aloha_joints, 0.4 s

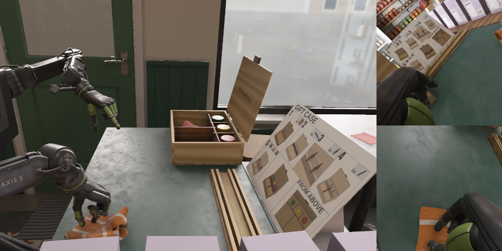R joints 88 65 -95 119 79 -60 17, 417 -219 818, -16 -13 -98, 75 62 -21, 8, tips 15 30 124, 15 62 125, 6 44 74, -10 40 66, -22 39 60. L joints 106 61 -99 140 51 -54 64, 413 107 948, 27 -17 -95, -81 50 -31, 70, tips 15 12 123, 16 -101 125, 6 -44 75, -10 -40 66, -21 -39 60. Torso joints 310. Base. Camera 614 -832 1347, 9 92 -38, 100 -8 4
[1.854, 1.063, -1.734, 2.445, 0.889, -0.938, 1.124, 0.73, 0.015, 0.012, 0.123, 0.016, -0.101, 0.125, 0.006, -0.044, 0.075, -0.010, -0.040, 0.066, -0.021, -0.039, 0.060, 1.533, 1.126, -1.654, 2.077, 1.375, -1.054, 0.305, 0.08, 0.015, 0.030, 0.124, 0.015, 0.062, 0.125, 0.006, 0.044, 0.074, -0.010, 0.040, 0.066, -0.022, 0.039, 0.060, 0.310, 0.000, 0.000, 0.000]

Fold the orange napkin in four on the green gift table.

[1.854, 1.063, -1.734, 2.444, 0.890, -0.938, 1.124, 0.73, 0.015, 0.012, 0.123, 0.016, -0.106, 0.123, 0.006, -0.044, 0.075, -0.010, -0.040, 0.066, -0.021, -0.039, 0.060, 1.524, 1.079, -1.652, 2.107, 1.332, -1.069, 0.390, 0.10, 0.016, 0.030, 0.124, 0.014, 0.066, 0.126, 0.006, 0.043, 0.074, -0.010, 0.040, 0.066, -0.022, 0.039, 0.060, 0.309, 0.000, 0.000, 0.000]
